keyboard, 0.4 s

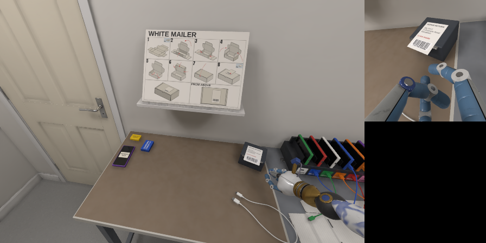R 382 614 447, -22 52 83, 74 64 -20, 23, tips 0 28 102, 13 8 147, -13 8 147. Base. Camera 720, 0 60 80, 100 0 0

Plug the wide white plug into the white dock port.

> a82 f45 s90 k27 q5 j12 x1
